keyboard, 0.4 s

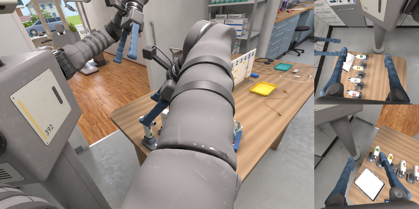R -50 271 385, -55 75 36, 32 -21 92, 84. L -142 161 572, -30 79 -54, -60 28 75, 124. Camera 1392, -7 56 83, 99 12 0

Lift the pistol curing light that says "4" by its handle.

R> d1 f81 w30 i7 e10 j22 L> d21 f15 s15 k14 q15 j10
